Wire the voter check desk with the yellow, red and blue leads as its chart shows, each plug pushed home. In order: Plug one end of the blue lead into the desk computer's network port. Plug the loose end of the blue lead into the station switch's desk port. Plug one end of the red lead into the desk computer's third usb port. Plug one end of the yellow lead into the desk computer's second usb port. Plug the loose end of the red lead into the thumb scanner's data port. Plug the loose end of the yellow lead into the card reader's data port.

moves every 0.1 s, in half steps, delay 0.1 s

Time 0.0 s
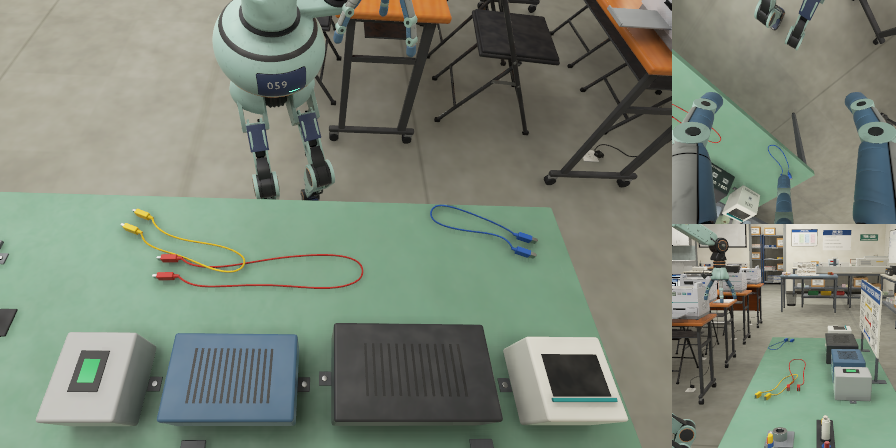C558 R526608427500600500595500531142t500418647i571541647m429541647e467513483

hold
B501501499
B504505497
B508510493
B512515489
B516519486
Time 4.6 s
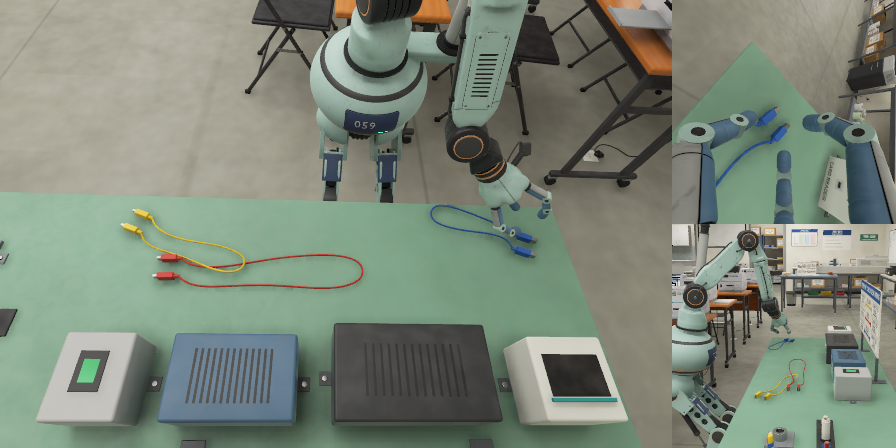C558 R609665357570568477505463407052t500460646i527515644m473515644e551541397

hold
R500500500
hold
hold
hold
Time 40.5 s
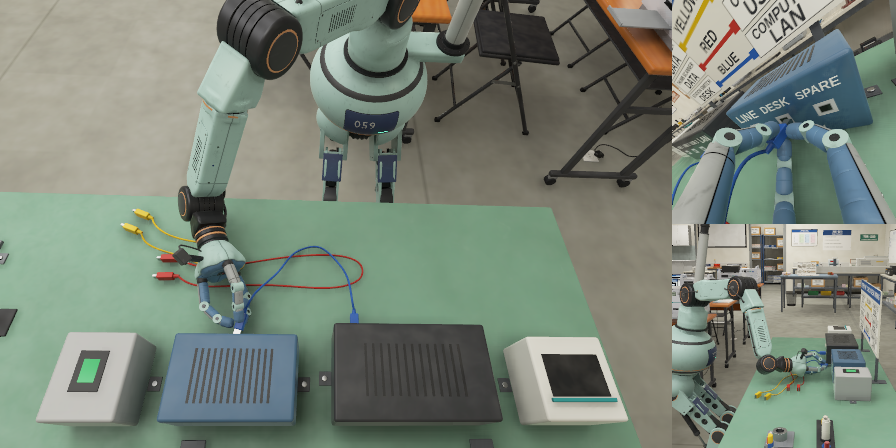C558 R465671301543511410457590490011t500485646i510506645m487508646e473592389

R499502502499466491500
R499502502499478496500
R500502500501492498500
hold
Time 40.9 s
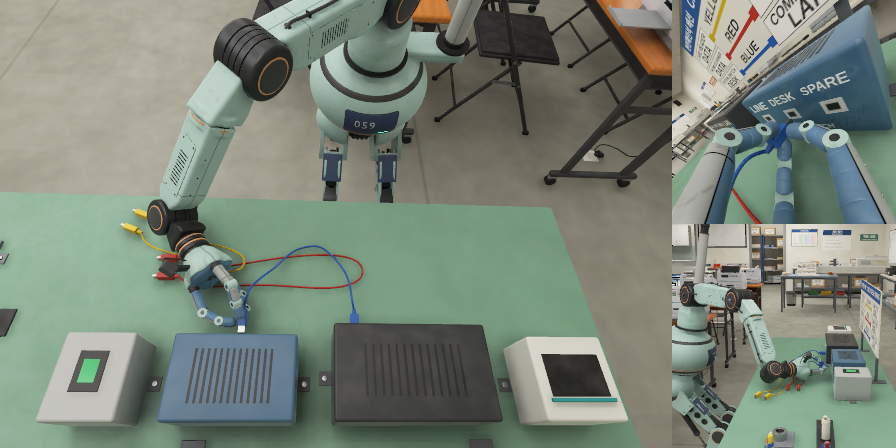C558 R465672302563507422466592481011t500485646i510506645m487508646e469604391

hold
hold
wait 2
R499498491499498498500
R496498484
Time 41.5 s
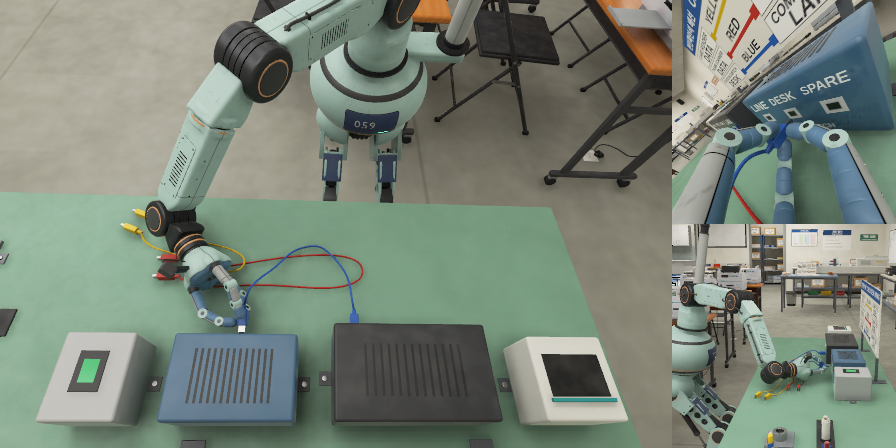C558 R465672302563507423466592481011t500485646i510506645m487508646e469605391

R501502484501498498500
R506504487
R506504494
R504502495
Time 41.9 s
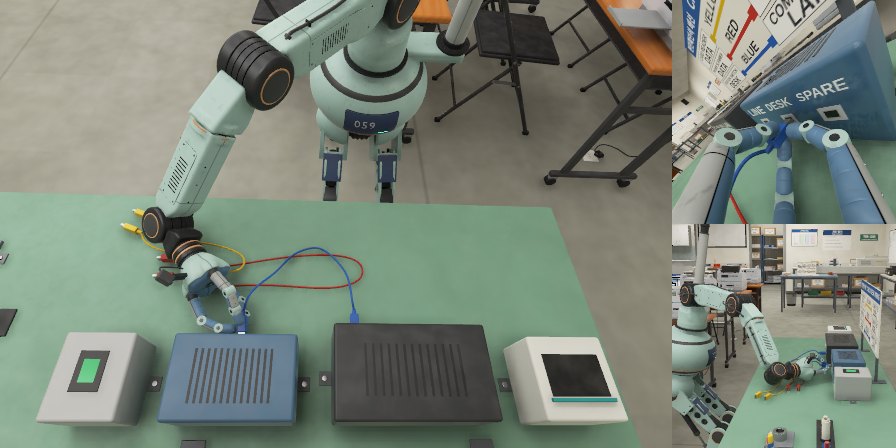C558 R465672299565506424468593480011t500485646i510506645m487508646e470609391

hold
hold
hold
hold
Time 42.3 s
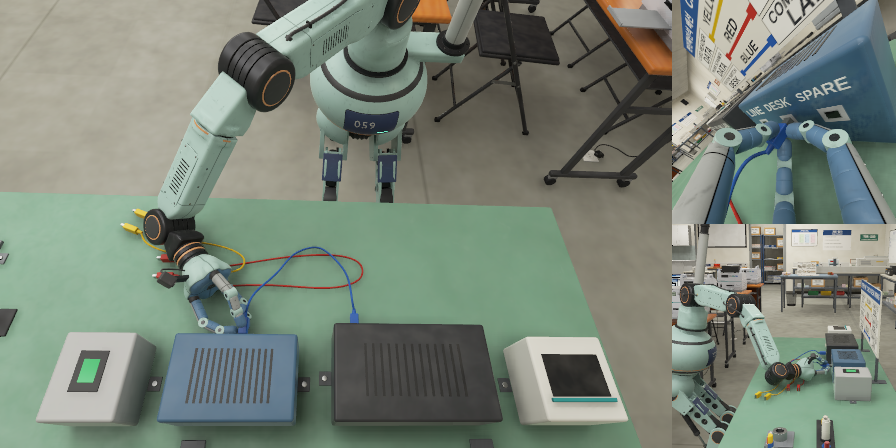C558 R466672298565506424468593480011t500485646i510506645m487508646e470609390

hold
R500498500499510502500
R500498500501524502500
R502498501503538505500
R503498503504548507500
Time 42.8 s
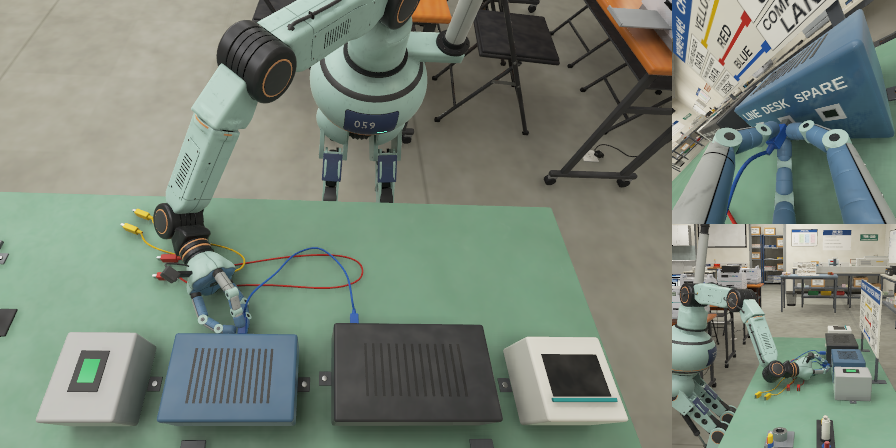C558 R465672298555507417464592484011t500485646i510506645m487508646e471604390

R505500504505540506500
R503500503503526503500
R500500500
hold
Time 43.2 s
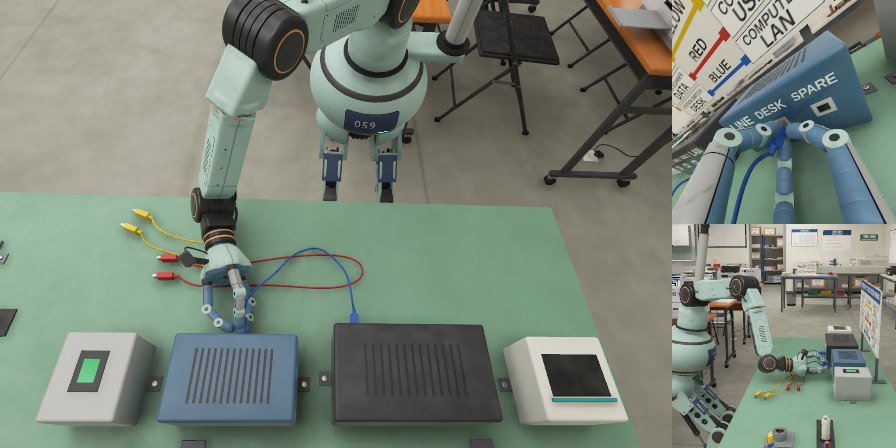C558 R465672299531510406459591496011t500485646i510506645m487508646e476590387

hold
hold
R502500499504500501500t500509496i491495495m511490492
R502502499508502500500t500518490i480489486m522484483
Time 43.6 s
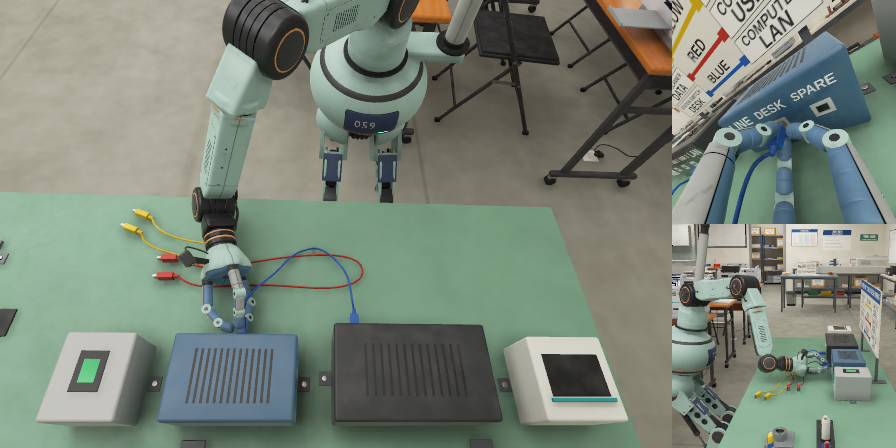C558 R465672299531511406459591497011t500485646i510506644m488508646e477590387

R504502495t500527483i473484476m531479471
R503502490i479488482
R501502482t500523486i484490487m527480476
R504502472t500525484i482489484m529478473
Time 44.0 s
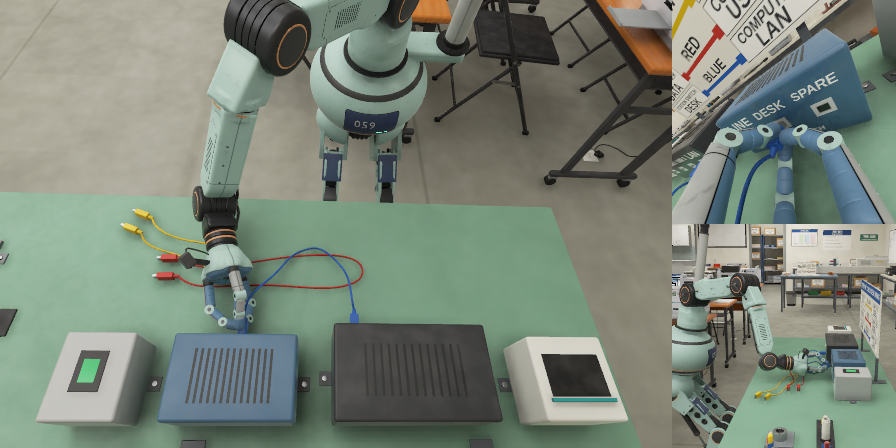C558 R465672298530514406458591500003t500487645i502502640m490508645e478588387

R505502476
R505500478t500525484i480488482m530481474
hold
hold
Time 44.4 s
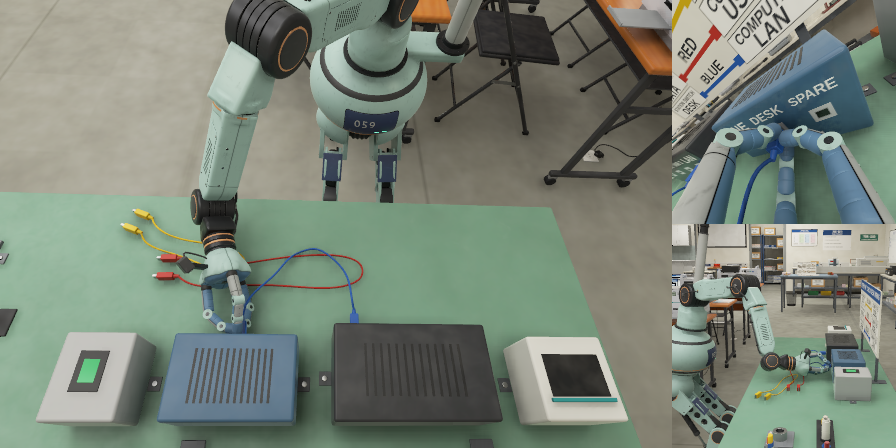C558 R465672296530514406458591500002t500488644i501502639m491509645e478589386

R507504490i484490486m523478477
hold
Rt500493503i514507510m494494504
Rm494493504
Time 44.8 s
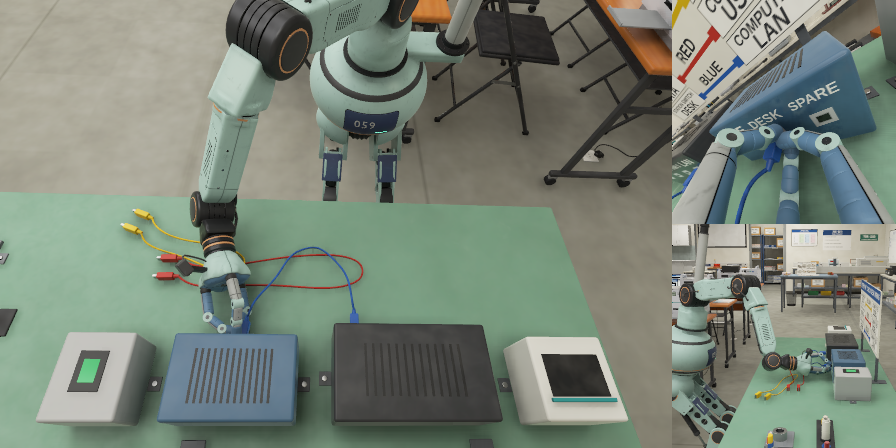C558 R465672294530514406458591500000t500490644i498500637m499511642e478589386

R506502494t500494503
R501500498m500492501
R496500507m501492500
R492498520t500499501i502502501
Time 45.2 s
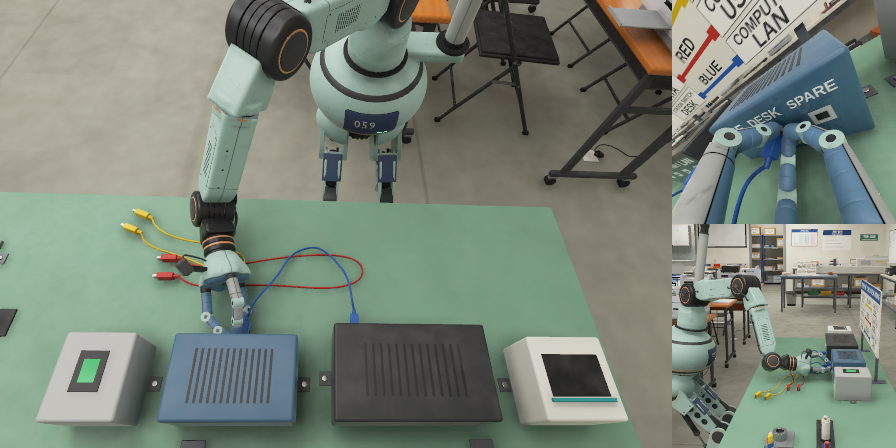C558 R465672295530514406458591500007t500485646i508504645m495509647e478589386

R489496534500498500500t500506498i494497497m505493495
R490494547t500505498i494497497m501496497
R493492550t500498500i502502500m493503500
R496486539t500489502i511507502m485509502
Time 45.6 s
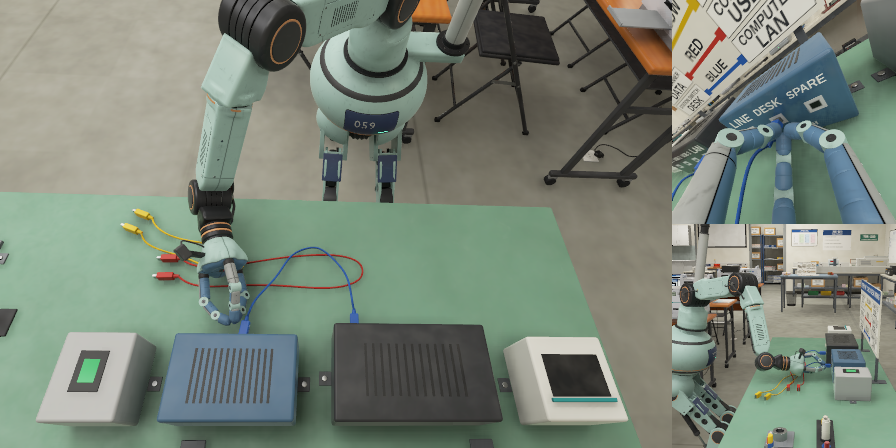C558 R463671303531514406458591500001t500488645i508504645m495502645e476587389

R498484520i511507502m486509502
R500490508
Rt500498500
hold
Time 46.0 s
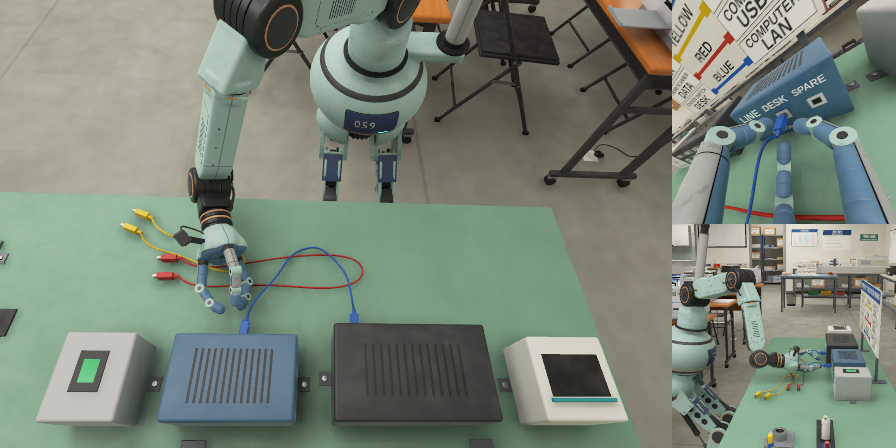C558 R462669307531514406458591500028t500478647i519511647m481511647e474583391

hold
hold
R506508494498500501500
R515514486494500500500
R518516482491500501500
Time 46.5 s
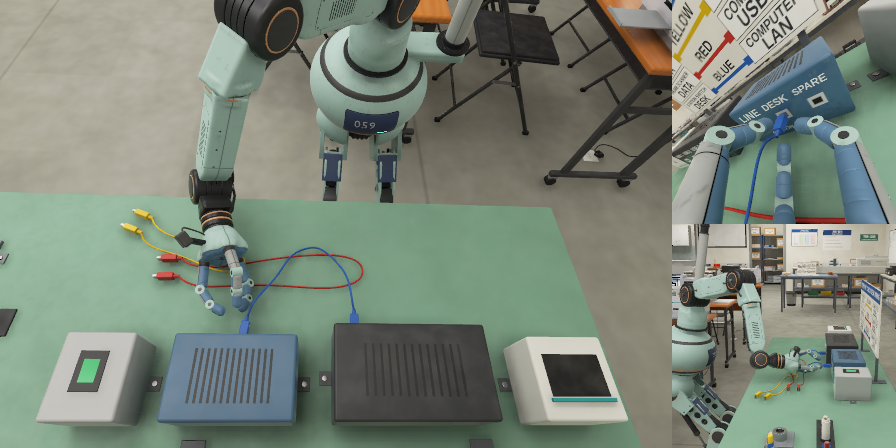C558 R463670306531513406458591498029t500477647i520511647m480511647e474584390

R518516482493500502500
R512508483
R506502481t500502499i498499499m502499499
R504500480t500505499i494497498m506497498
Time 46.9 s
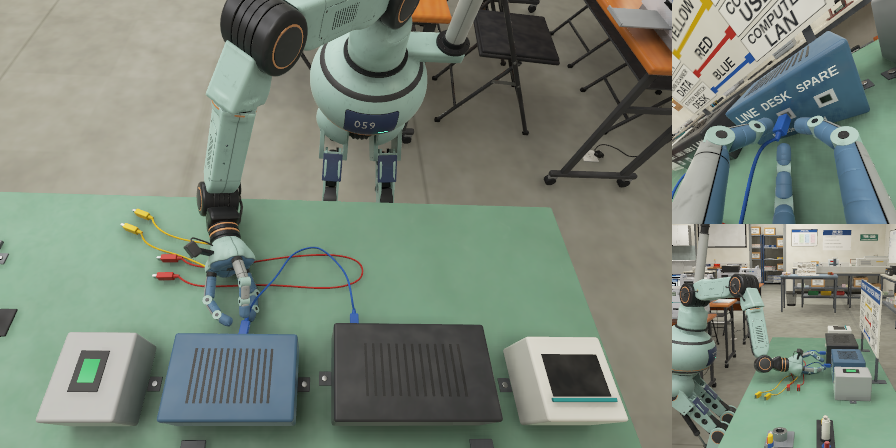C558 R466672302531509405457590495029t500478647i520511647m480511647e476588388

R504500480t500504499i495497498m505497498
R500500485t500503499
Rt500502499i497499499m503498499
R499498498
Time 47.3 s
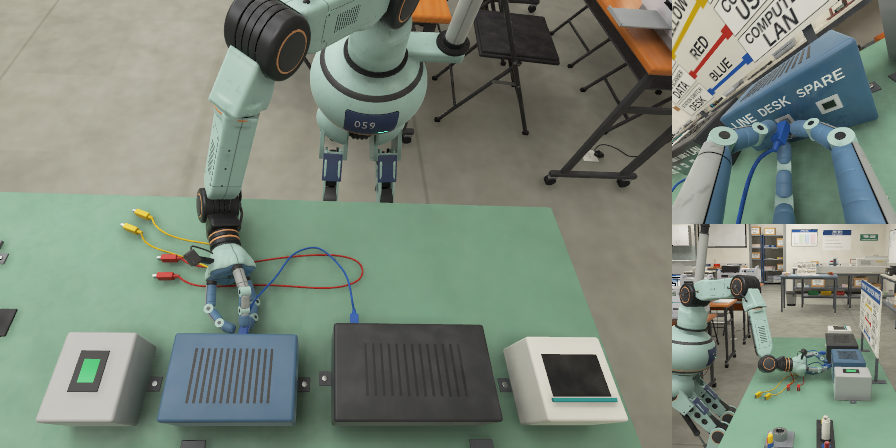C558 R467672299531509405457590495019t500482646i515508645m484509645e477590386

Rt500501500
Ri499499500
Rt500501500
Rm502498499
hold
Rm503498499
hold
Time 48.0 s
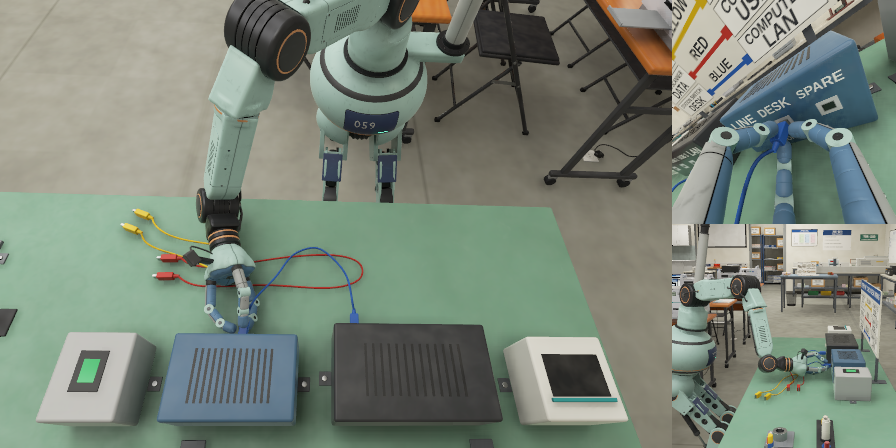C558 R467672299531509405457590495016t500484645i513507645m485509645e477590386

Ri499500500
Rt500501500
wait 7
R498498499504500499500t500503498i496497498m506496497
R496498499506500500500t500507497i491495496m511493495
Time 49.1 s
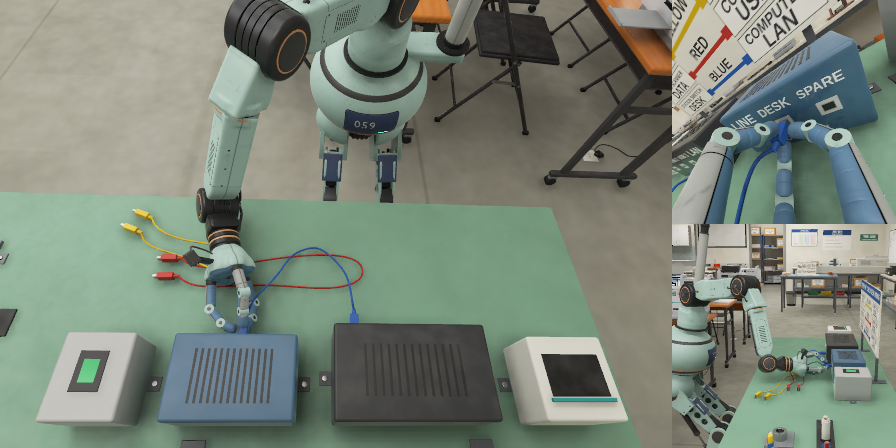C558 R467672299531510405457590495014t500485645i512507645m486509645e477590386

R497498497t500509496i490494494m513492493
R498500493t500509496i491495494m514491492
R500500485t500510495i491495494m517488489
R500500479t500513493i490494493m519486487
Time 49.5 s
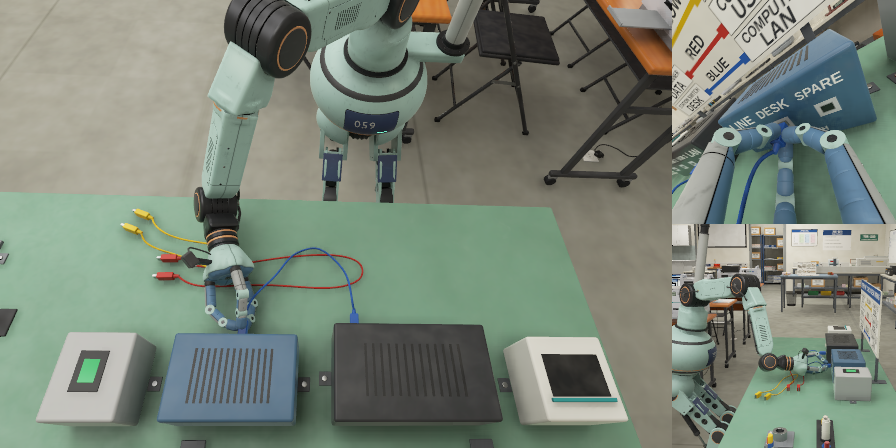C558 R466672298531512406457590497005t500488644i504503641m489509645e478589387

R502500480t500515492i489493493m520483485
R503500482t500517490i489493493m522481482
Rt500519489i487492491m524479479
hold
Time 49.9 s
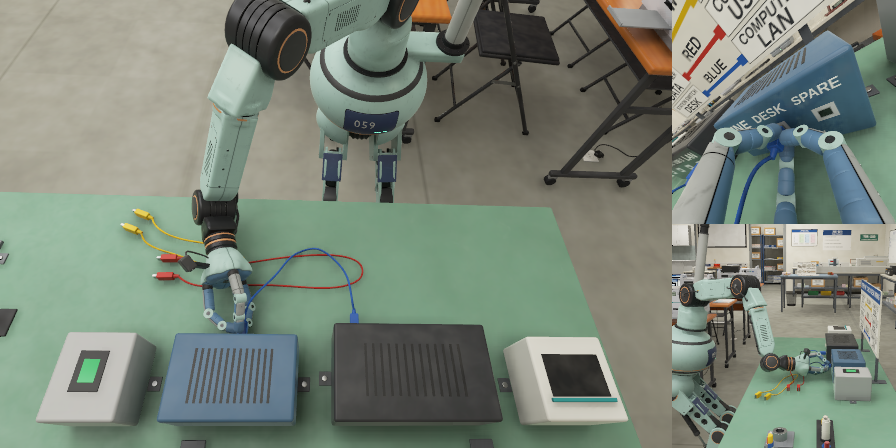C558 R465672296531512406457590498002t500488643i502502639m490510644e478590386

hold
R506500494t500516490i490493493m520480482
R507500498t500510494i495496497m514485489
R505500497t500504498i498499499m505495497
Rt500499500i500501500m499500500
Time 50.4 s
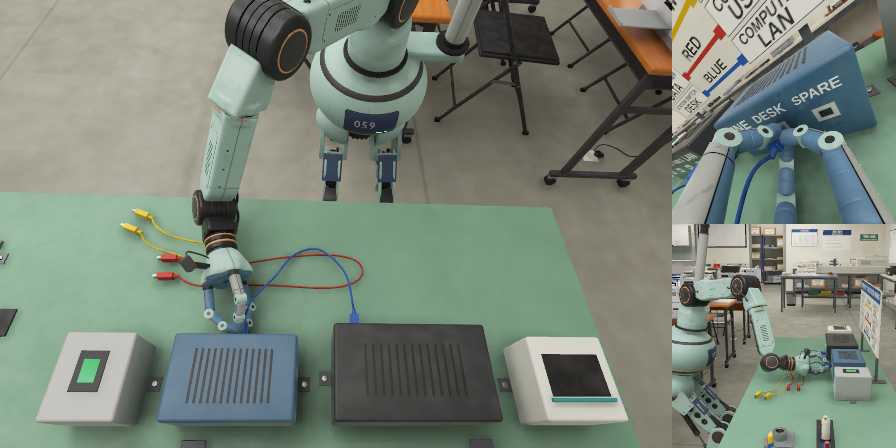C558 R466672296531512406457590498003t500488644i502502639m490510644e478589386

Rt500497500i502502500m498501500
Rm498500500
hold
R503500503502502501500t500501500i501500500
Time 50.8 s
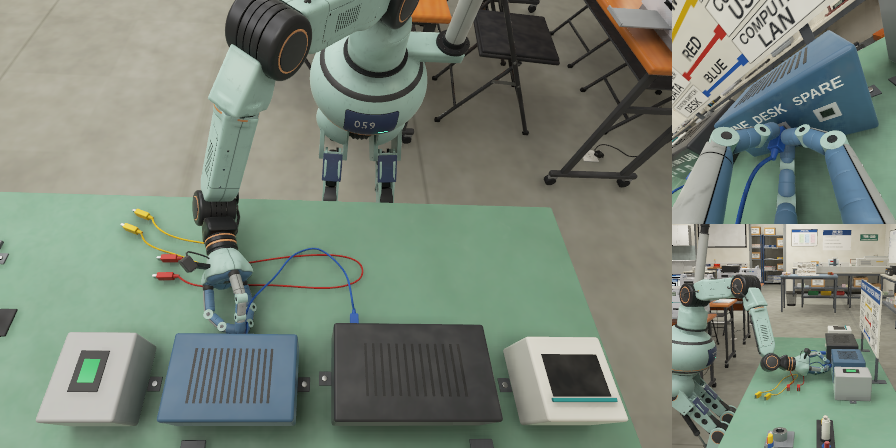C558 R466672296531512406457590497007t500486644i503503639m489512645e478589386

R507500517502512501500t500501500
R513500533501524502500
R514502536501526504500
R512502529501520504500
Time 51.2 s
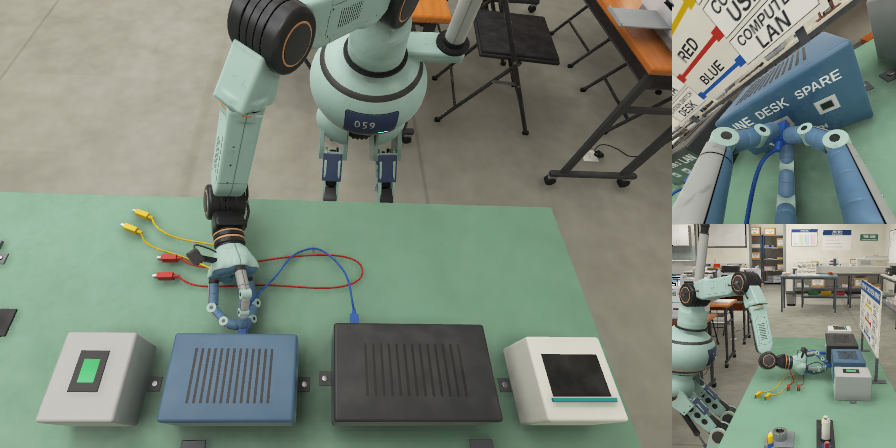C558 R467672299522513403457590502010t500486644i506505641m487512645e480585386

R507502517499512502500
Rt500498501i504502502m499500500
Rt500495502i508504505m497500501
Rt500493502i510505505m496500501
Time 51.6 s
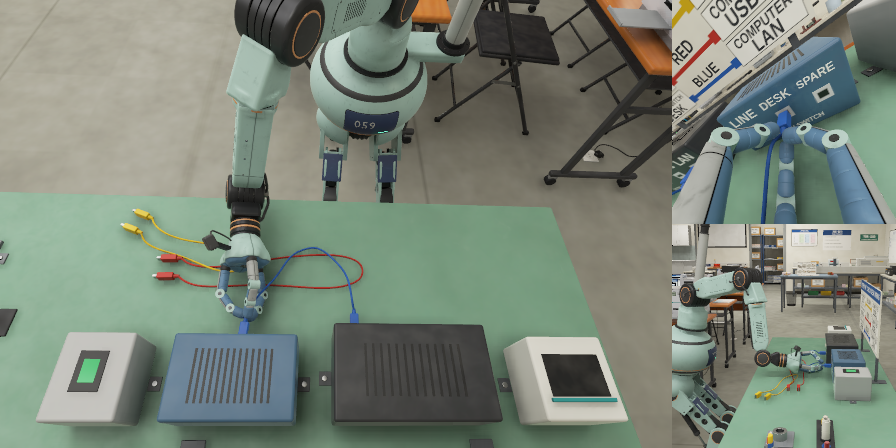C558 R468672303512513402455589507010t500485644i506504640m487511645e483582385

Rt500494502i508504504m496500501
Rt500498501i506503502m497500501
Ri504502502
hold
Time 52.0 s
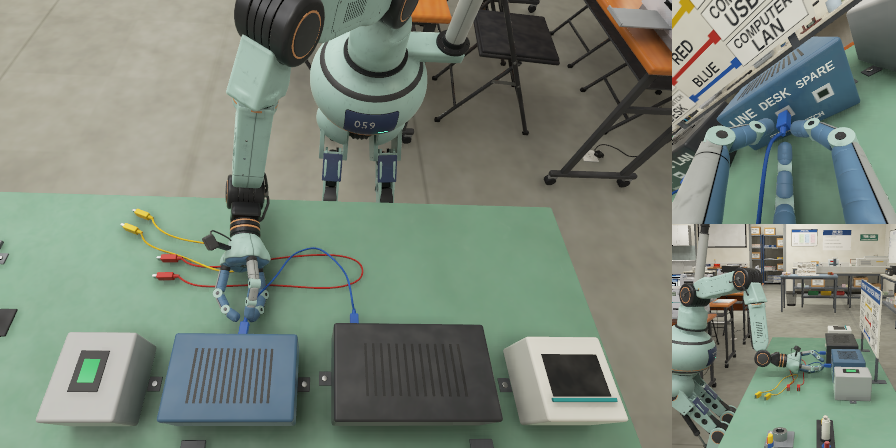C558 R468672303512513402455589506024t500478647i516509645m483511646e483582385

Rt500505500i497498501m503497501
R499500498
R498500493t500505500i496497500m504497500
R497500495t500505500i495497500m505497500
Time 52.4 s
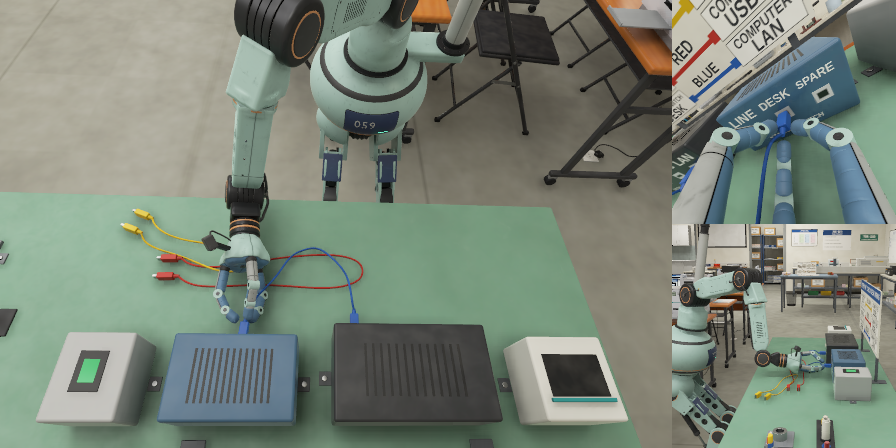C558 R468672303512513402455589506018t500483647i515509647m485509647e483582385

Rt500505500i495497500m505497500
Rt500505500i495497500m505497500
Rt500505500i495497500m506497500
Rt500505500i495497500m502499500
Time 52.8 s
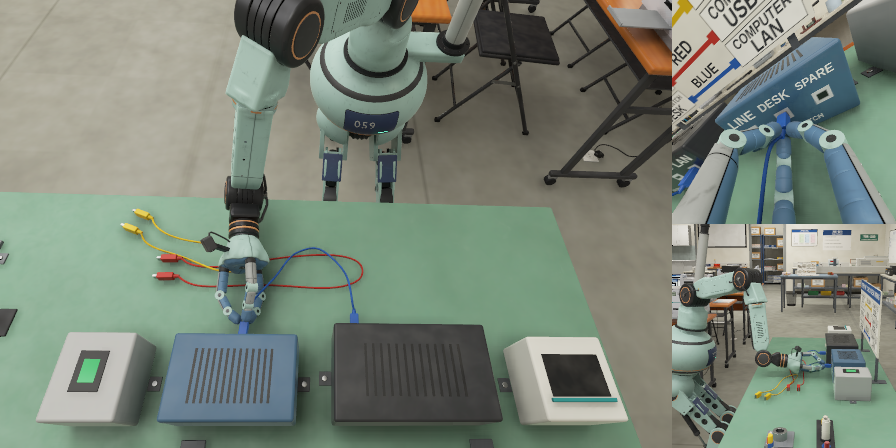C558 R468672303512513402455589506008t500488647i510506647m489506647e483582385

Rt500506500i495497500m501499499
Rt500502499i494497499
R501500496i493496499
R502500492t500507497i494496496m507495496
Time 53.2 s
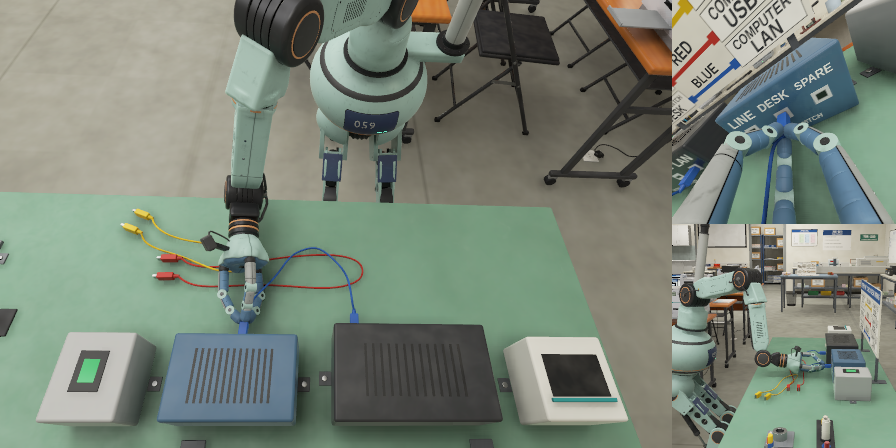C558 R468672303512513402455589507004t500490648i506504648m489507648e483582385

R502500486t500513494i487492491m516491491
R503500482t500519490i481489485m523487485
R505500478t500518490i480487484m525486484
R505500478
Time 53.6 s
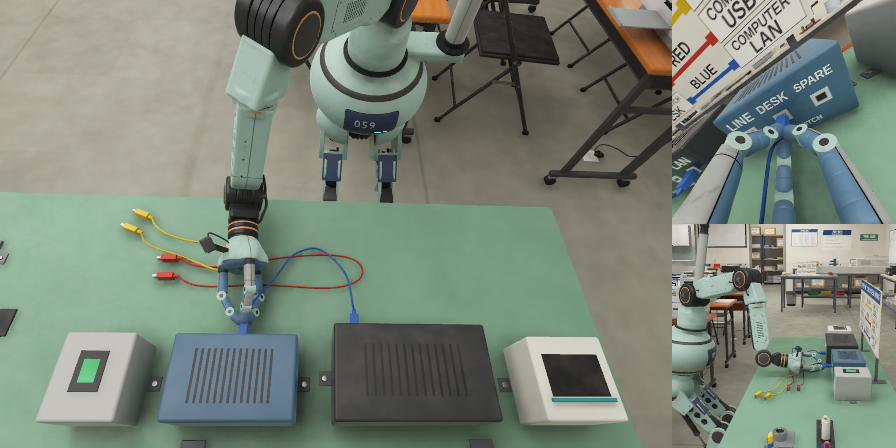C558 R467672302512513402456589507001t500493647i504504647m489506648e483583385

R505500476
hold
hold
R505502476
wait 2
R506502487t500515492i484489488m520489488
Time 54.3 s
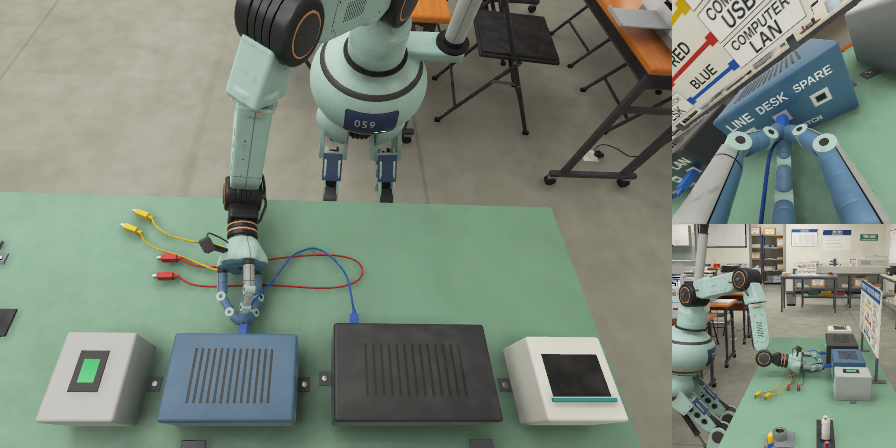C558 R467672302512513402456589507001t500493647i504504647m489506648e483583385

R506500495t500513493i486491490m518490489
R505502497t500506495i493494493m512493492
Rt500495499i505502498m501499497
Rt500487500i513507500m493504499
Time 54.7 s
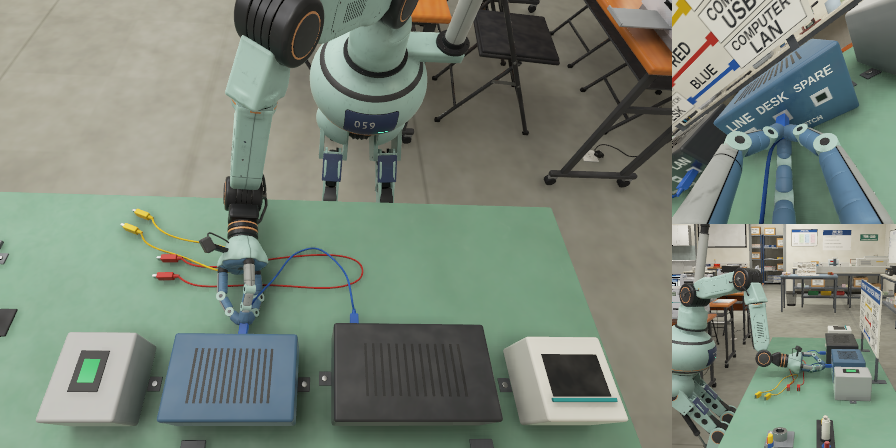C558 R467672302512513402455589507002t500492646i505504646m489506647e483582385

Rt500486501i515508501m491505500
Rt500488501i511506502m491505501
Rt500496500m496502501
Ri501501500
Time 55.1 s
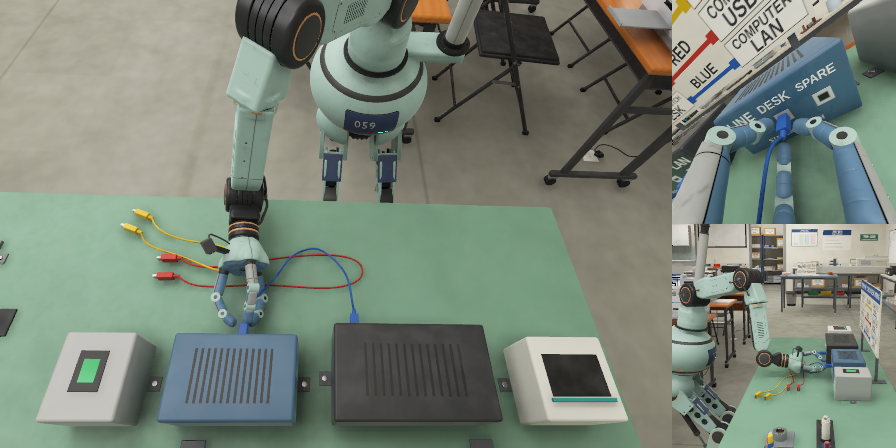C558 R468672302512513402455589506028t500477647i518511647m481511647e483583384

R499498502t500497500i504502500m497502500
R493496508
R485492514t500495500i505503500m496503500
R475484521t500495500i505503500m495503500
R469478526t500496500
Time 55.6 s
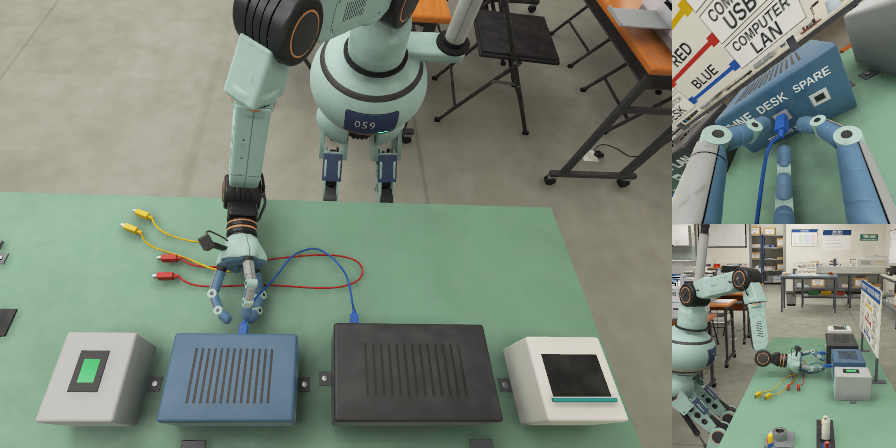C558 R466671303512513402455589507036t500474647i522513647m478513647e482582386

R478484518
R492492506
hold
hold
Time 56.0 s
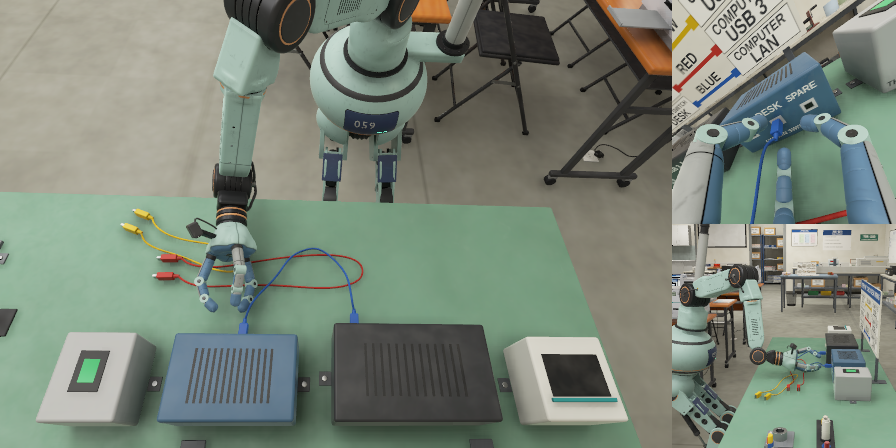C558 R462668307512513402455589506044t500470647i526515647m474515647e479579388

hold
R486478510512504489500
R472456523526512477500
R465450531538520466500
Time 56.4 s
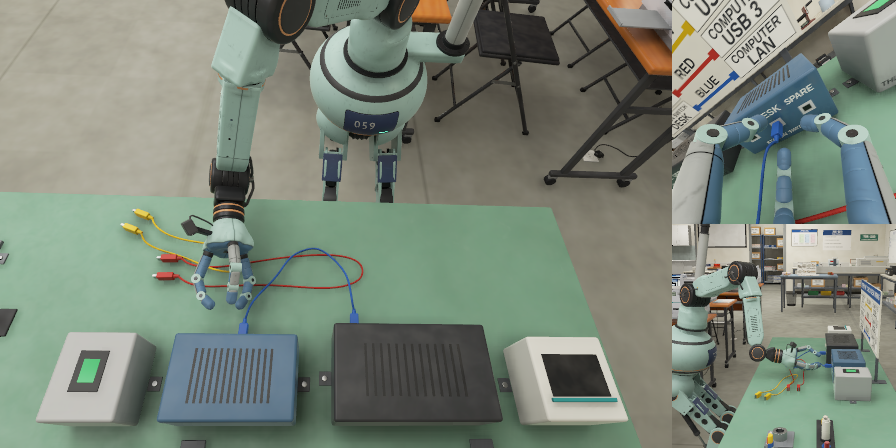C558 R460665308511519402461591513044t500470647i526515647m474515647e479576390

R460456534546528458500
R459466531548536458500
R460478529548542460500t500495500i505503500m496502500
R462486528547550464500t500487500i511506500m489506500
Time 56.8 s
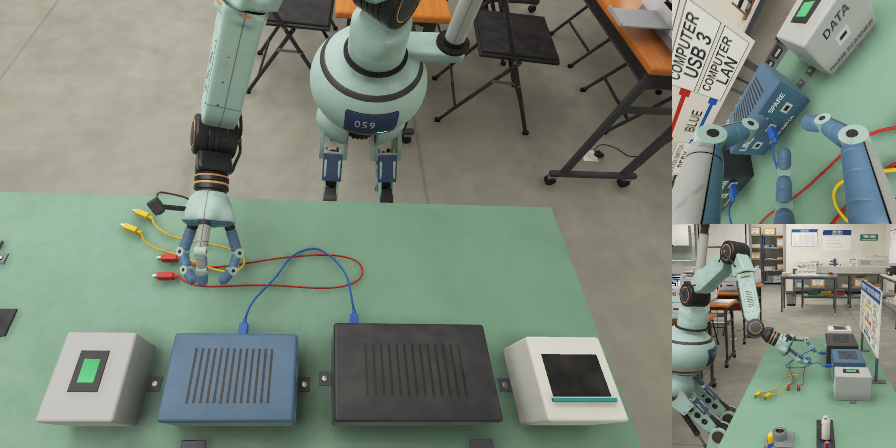C558 R452658315501544410490589544044t500470647i526515647m474515647e485555398

R463494526542556471500
R465498525538562478500
R470504524534568483500
R468506522526572491500
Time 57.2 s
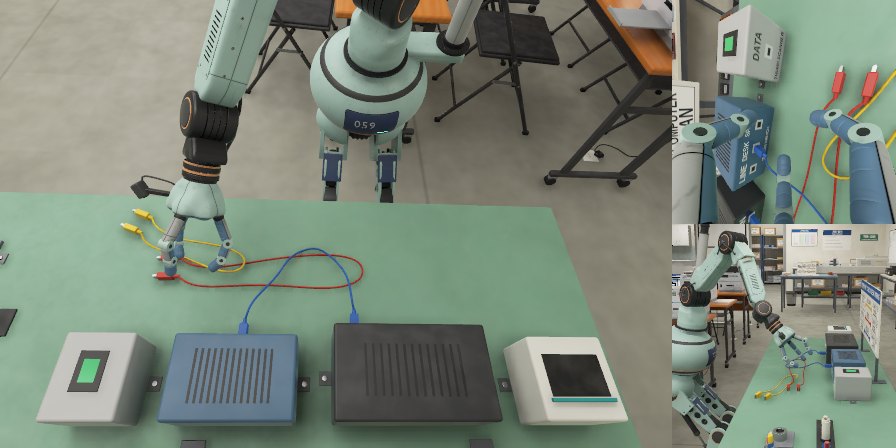C558 R442657322479573435538567564068t500457647i536521647m464521647e493544402

R471510520521570498500
R476512516514560502500
R481510509508550507500
R479510506505546510500
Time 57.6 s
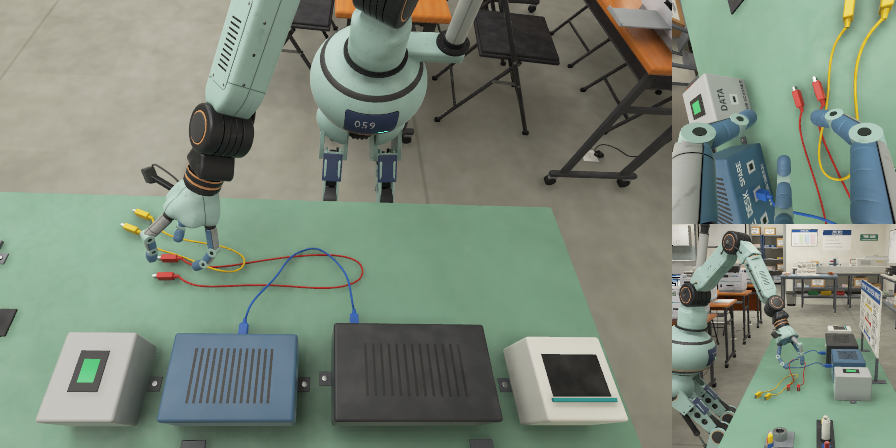C558 R435659327456581462567558546070t500457647i537521647m463521647e498544399

R481520509502552513500
R480530511500562519500
R485536508499558523500
R493540504497546524500
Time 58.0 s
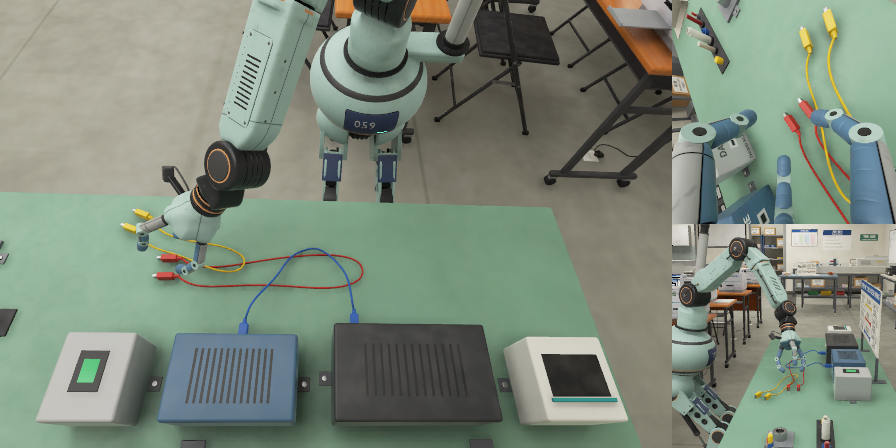C558 R430663330436575485573566517070t500457647i537521647m463521647e500551392

R498532501497528518500
R500518500500512508500
R499508502
hold
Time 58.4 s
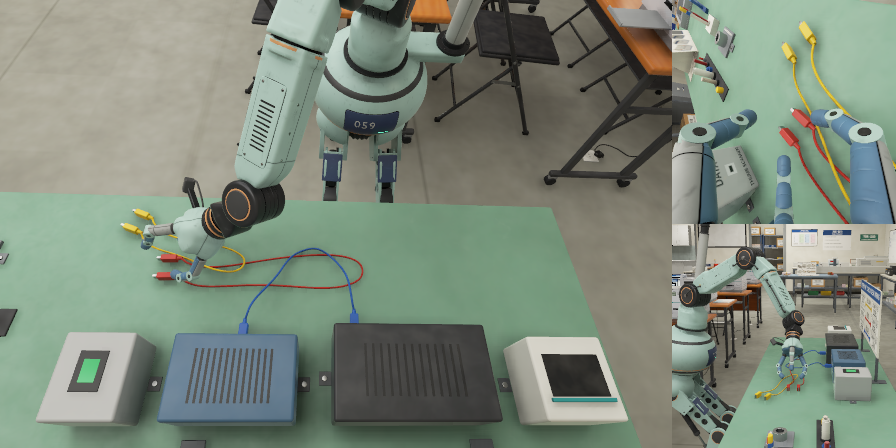C558 R429668331427568496568573503070t500457647i537521647m463521647e501561385

hold
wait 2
R493510481t500508500i493496500m507496500
R486518464t500512500i489494500m511494500
R487524467t500513500i489494500m511494500
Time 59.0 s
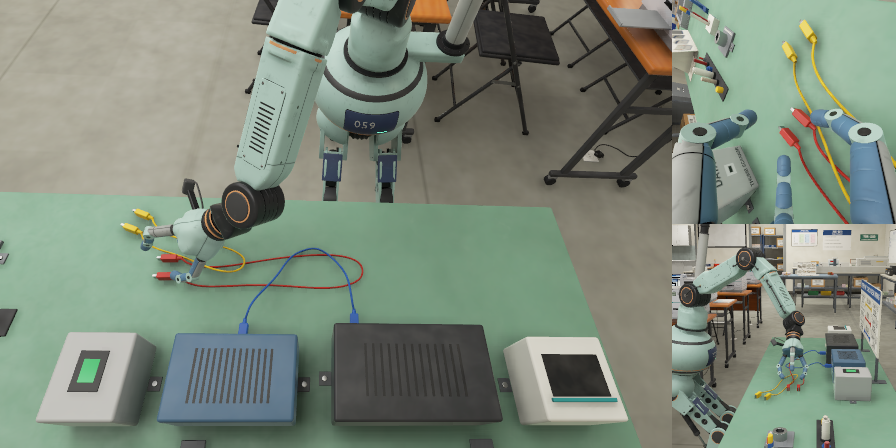C558 R428669330427568496568573503067t500458647i536521647m464521647e501562384

R494524477t500513500i489494500m511494500
R497526489t500504499i497498499m503498499
R497526497t500505498i494497498m506496498
R496522499t500506500i495497500m505497500
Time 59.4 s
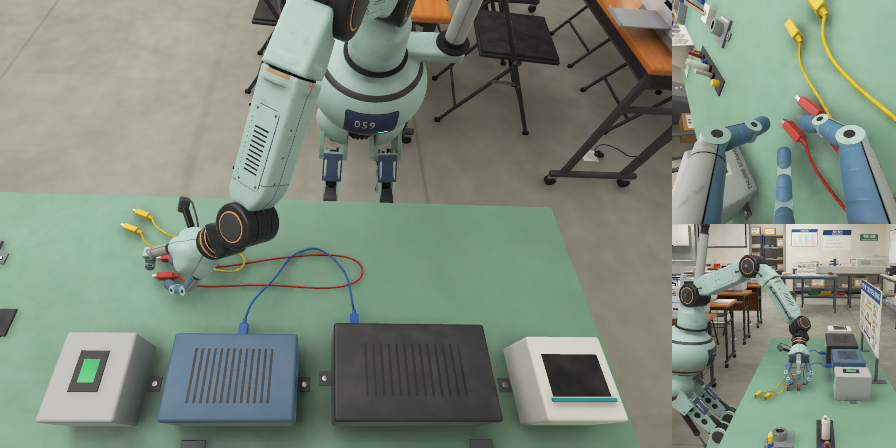C558 R427675324427568497568573504038t500474647i524514647m476514647e500570381

R498518499
R500510500t500502500i497498499m504498499
Rt500503499i495497498m506497498
Rt500504498i495497498
